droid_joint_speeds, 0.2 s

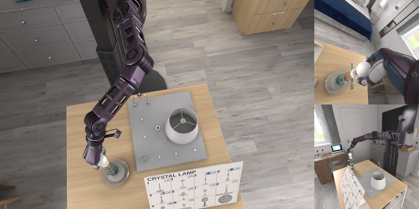R joints 123 60 85 66 -95 -43 -34, 53 -769 331, 1 0 -100, -19 -98 -1, 31, tips 12 9 104, 12 69 106, 5 36 62, -8 34 55, -18 33 49. Torso joints 724. Base. Camera 324 -924 1248, -8 42 -91, 99 12 -3

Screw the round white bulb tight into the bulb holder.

[0.87, 0.42, -0.59, -0.41, 0.60, -0.91, -2.25, 0.63, 0.000, 0.013, 0.000, 0.000, -0.010, 0.000, 0.000, -0.001, 0.006, 0.000, 0.000, 0.000, -0.001, 0.000, 0.006, 0.000, 0.000, 0.000, 0.00]
